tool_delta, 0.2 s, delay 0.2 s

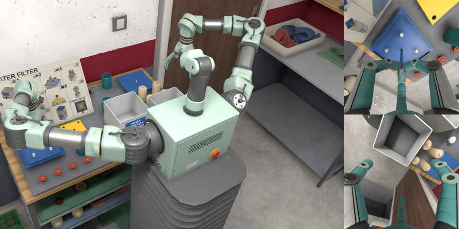R 151 952 1346, 0 100 0, -58 0 82, 134, tips 0 -75 146, 65 37 147, -65 37 147. L -475 1125 1012, 0 100 -1, 94 0 34, 5, tips 0 11 133, 10 -5 133, -8 -5 133. Base. Camera 2065, 7 68 73, 99 -11 0

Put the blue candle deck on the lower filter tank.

R500500500500500500501t500500501i500500500m500500500 L501500477500500500495t500494496i491505493m507504493 B500500500
